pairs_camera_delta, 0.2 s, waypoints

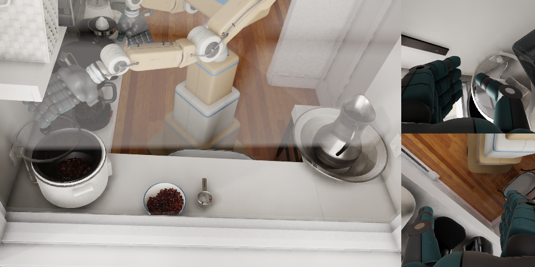R -313 -397 1761, -12 64 76, 69 61 -40, 156, tips 0 -96 181, 43 93 184, 14 93 184, -14 93 184, -43 93 184. L -471 -67 1143, -81 59 -3, 3 9 100, 31, tips 0 30 181, 43 -26 184, 14 -26 184, -14 -26 184, -43 -26 184. Camera 1166, 12 -64 -76

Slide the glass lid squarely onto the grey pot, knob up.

R: position x=+1 y=+0 z=+0 | L: position x=-14 y=+5 z=+8 rotation rx=+0.1 ry=-0.4 rz=+0.4 grip=+1 thumb thumb_x=+0 thumb_y=-1 thumb_z=+0 index index_x=+0 index_y=+0 index_z=+0 middle middle_x=+0 middle_y=+0 middle_z=+0 ring ring_x=+0 ring_y=+0 ring_z=+0 little little_x=+0 little_y=+1 little_z=+0
